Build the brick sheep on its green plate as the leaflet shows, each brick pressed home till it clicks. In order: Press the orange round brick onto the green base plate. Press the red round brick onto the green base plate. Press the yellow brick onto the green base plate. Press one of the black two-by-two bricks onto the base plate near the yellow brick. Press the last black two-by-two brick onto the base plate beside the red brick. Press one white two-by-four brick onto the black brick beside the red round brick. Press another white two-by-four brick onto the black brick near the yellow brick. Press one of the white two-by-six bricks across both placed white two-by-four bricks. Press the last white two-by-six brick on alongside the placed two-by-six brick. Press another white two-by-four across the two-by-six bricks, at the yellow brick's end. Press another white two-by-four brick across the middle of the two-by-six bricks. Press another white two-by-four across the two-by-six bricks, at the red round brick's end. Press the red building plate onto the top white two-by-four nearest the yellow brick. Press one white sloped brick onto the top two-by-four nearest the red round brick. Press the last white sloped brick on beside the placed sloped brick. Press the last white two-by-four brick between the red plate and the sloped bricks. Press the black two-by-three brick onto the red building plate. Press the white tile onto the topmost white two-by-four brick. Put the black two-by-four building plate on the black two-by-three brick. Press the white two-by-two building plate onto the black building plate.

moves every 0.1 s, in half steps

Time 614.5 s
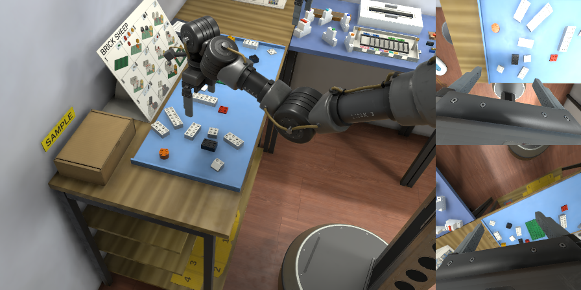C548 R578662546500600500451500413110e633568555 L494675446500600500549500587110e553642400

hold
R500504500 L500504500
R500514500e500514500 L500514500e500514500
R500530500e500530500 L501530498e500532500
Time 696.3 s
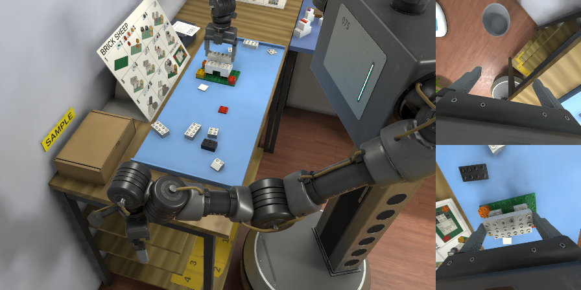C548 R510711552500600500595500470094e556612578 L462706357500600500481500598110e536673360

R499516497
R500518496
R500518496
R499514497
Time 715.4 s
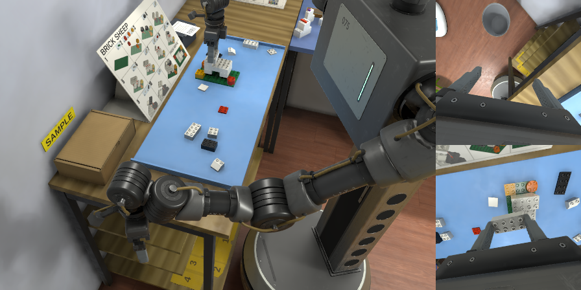C548 R504699540499600500523500597062e546610574 L462706357500600500481500598110e536673360

R541514563501520498500
R525530541501512498500
R511534519
R502524505
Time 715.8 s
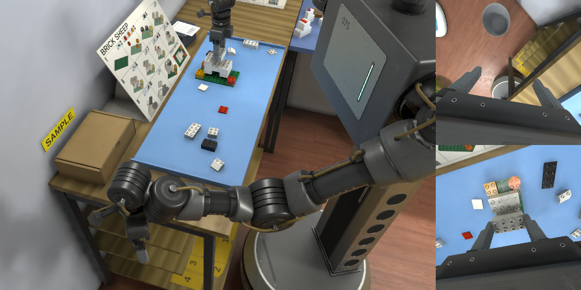C548 R509705548501600500530500595062e555611578 L462706357500600500481500598110e536673360

R500512500
hold
hold
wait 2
R498502499
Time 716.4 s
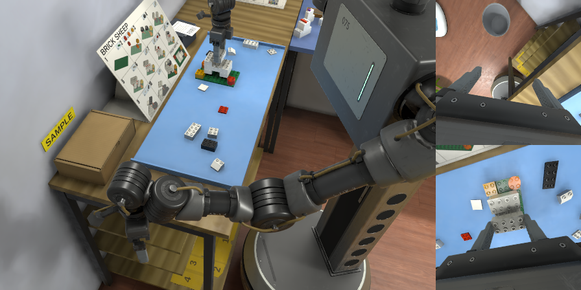C548 R509705548500600500530500595062e555612577 L462706357500600500481500598110e536673360

R497504501
R497510501
R497516501
R498520499
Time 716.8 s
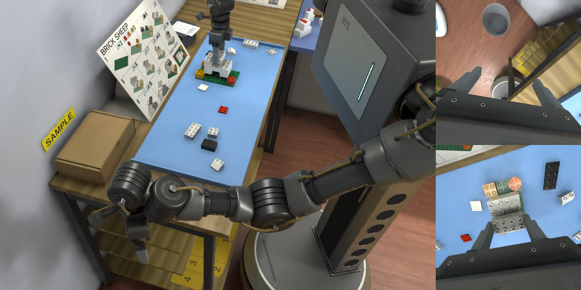C548 R508707548500600500530500595062e553612577 L462706357500600500481500598110e536673360

R498520499
R500514500
R500508500
R500504500
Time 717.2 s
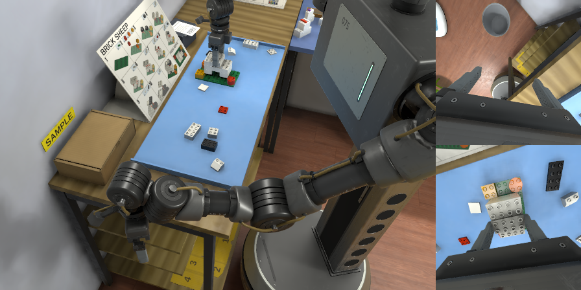C548 R508710548500600500530500595062e552612577 L462706357500600500481500598110e536673360

hold
hold
hold
R500508500
R500516500
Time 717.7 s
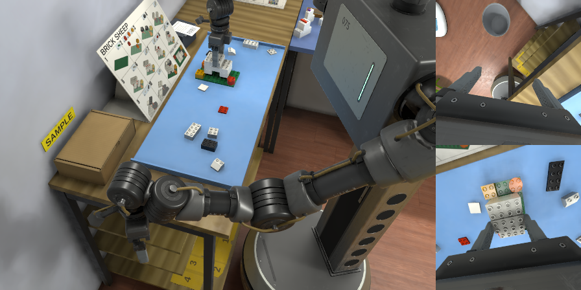C548 R508711548500600500530500595062e552612577 L462706356500600500481500598110e536673360

R500524500
R500530500
R500530500500500500500
hold
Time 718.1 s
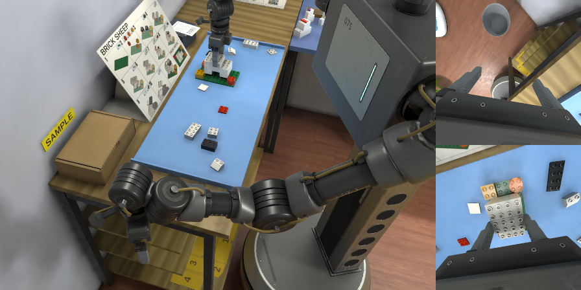C548 R508711548500600501530500595062e551612576 L463706356500600500481500598110e536673360

hold
hold
hold
R500520500
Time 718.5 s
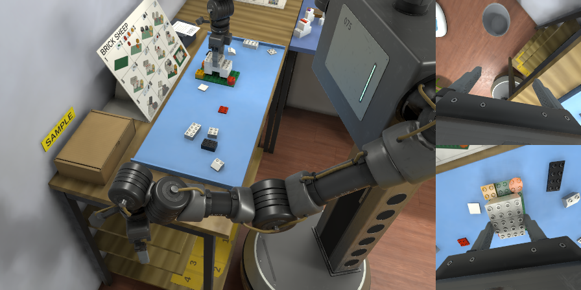C548 R508711548500600500530500595062e552612577 L463706356500600500481500598110e536673360

R500508500
R500502500
R500500500498500499512
R500498500
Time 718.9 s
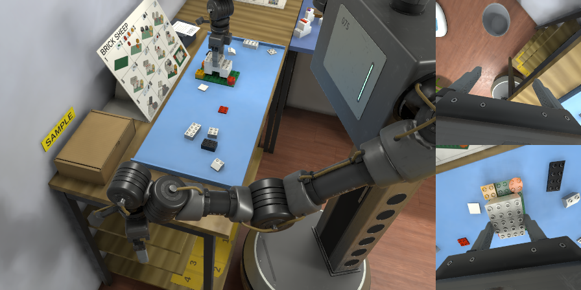C548 R508711548500600500530500595068e552613577 L462706356500600500481500598110e536673360

hold
hold
R501498498
R501484498
R498468495
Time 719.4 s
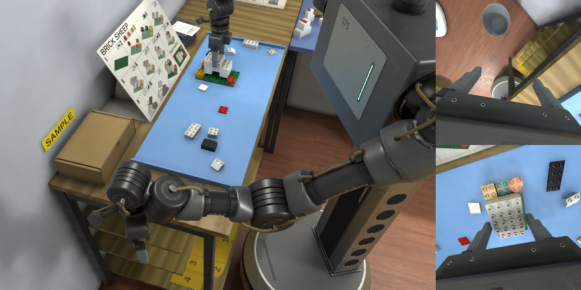C548 R508710548500600500530500595074e553612577 L462706357500600500481500598110e536673360

R493448477500502500500
R489442453
R479458422500504500500e443484480 Le500500500
R473484397500506500503e413484464
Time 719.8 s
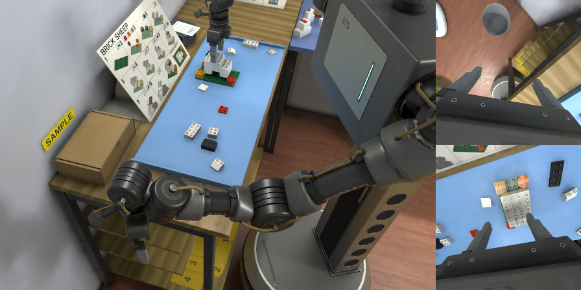C548 R506701542500600500531500595074e549610576 L462706357500600500481500598110e536673360

R468502384501506498500e390486448
R470514380501506498500e385494439
R470520380500506500500e386500427
R470522380500506500500e393506417
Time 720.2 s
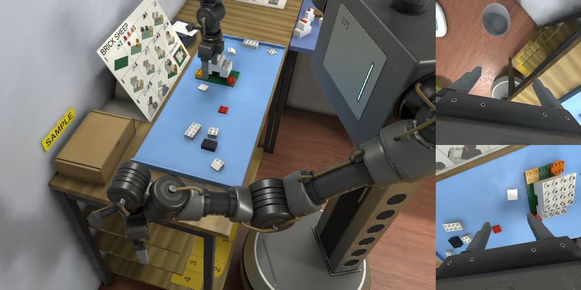C548 R500702519500600500535500594077e527609564 L462706356500600500481500598110e536673360

R472524381498506499500e399510413
R471526383500506500500e404512404
R469526382499506502500
R469528382499506502500
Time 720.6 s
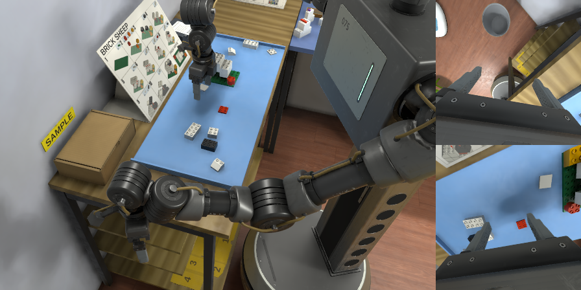C548 R493707493500600500540499592077e507611545 L462706357500600500481500598110e536673360

R471526383
R473528388500504500500
R477540408500504500500
R482552434500504500500
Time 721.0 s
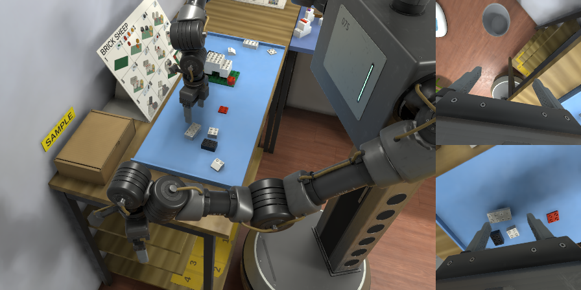C548 R488713471500600501543499590077e495617524 L462706356500600500481500598110e536673360

R492550465
R496536489
R500518500
hold
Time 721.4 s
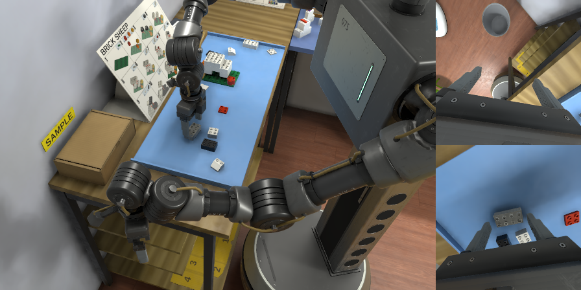C548 R487721467500600501543499590077e494622519 L462706357500600500481500598110e536673360

hold
hold
hold
hold
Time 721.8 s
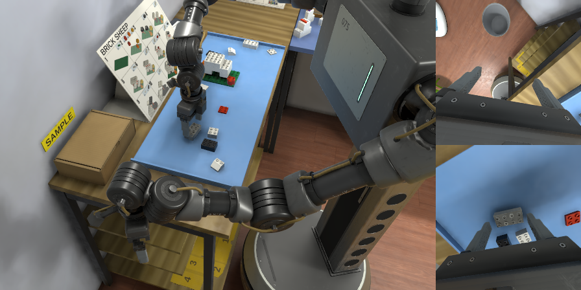C548 R487721467500600500543500590077e494622519 L462706356500600500481500598110e536673360

hold
R501500503
hold
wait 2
R502512501
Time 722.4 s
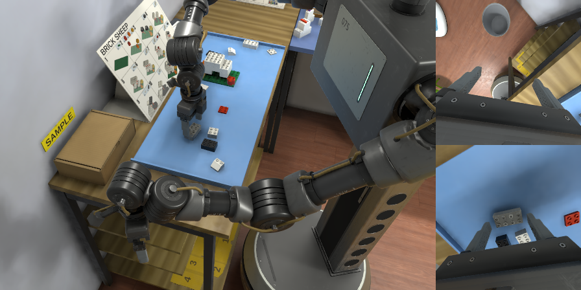C548 R487721467500600500543500590077e494622519 L462706356500600500481500598110e536673360

R502526501
R502530501e502516496
R500524500e500508496
R501516498
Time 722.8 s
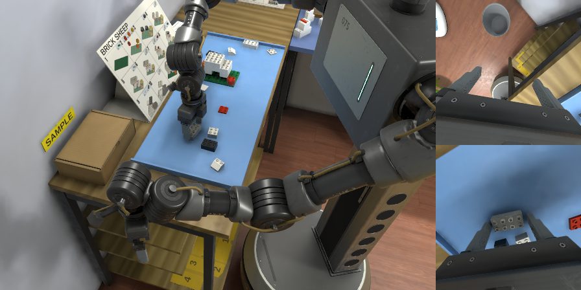C548 R487726467500600500543500590077e494625519 L462706357500600500481500598110e536673360

hold
hold
R500500500
R500500500498500499460
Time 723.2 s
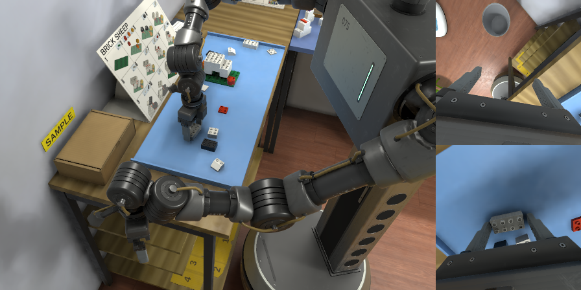C548 R487727467500600500543500590077e494626518 L462706356500600500481500598110e536673360

R500500500500500500460
R500500500500500500460
R500500500500500500460
R500500500500500500490
R500500500500500500490
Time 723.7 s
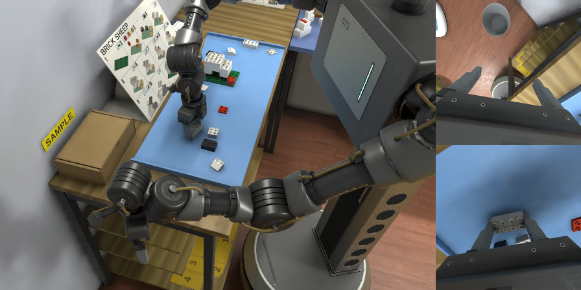C548 R487727467500600500543500590062e494626518 L462706356500600500481500598110e536673360

R500492500500500500490
R502476501
R506458516
R516442541500498500500
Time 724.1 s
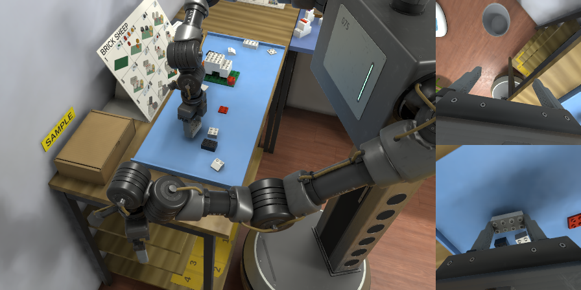C548 R487723468500600500543500590062e494623520 L462707356500600500481500598110e536673360

R527442570500496500500
R536452594500496500500
R540466607500494500500
R542470613500494500500
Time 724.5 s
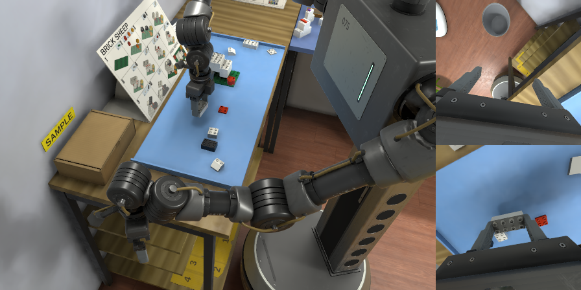C548 R493713485500600500541501591062e502616538 L462706357500600500481500598110e536673360

R542470613501494498500e577470604
R542470613501494498500
R542470613500494500500
R543470611500494500500
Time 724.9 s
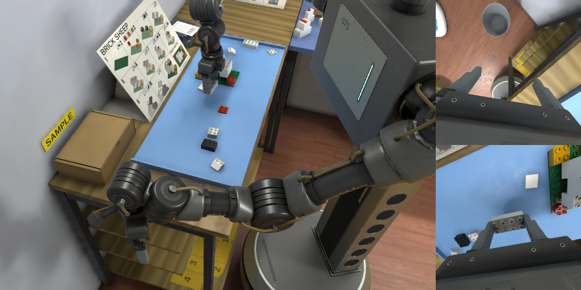C548 R502708507500600500537500593062e520611559 L462706356500600500481500598110e536673360

R541470610500494500500
R540470612503494499500
R541472610503494499500
R542472608500494500500
